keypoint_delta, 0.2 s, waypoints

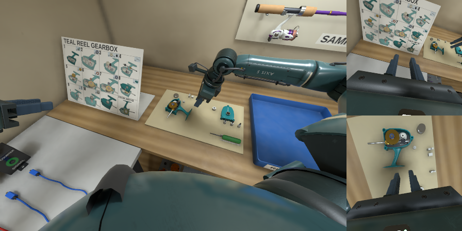R 108 389 425, -23 95 20, 32 -12 94, 24. L -340 233 242, 22 57 79, 96 0 -27, 30. Base. Head -20 49. Camera 475, 0 75 66, 100 0 0

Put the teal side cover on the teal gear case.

R573510474465487520480486523 L500500500499501500499501500 B500500500
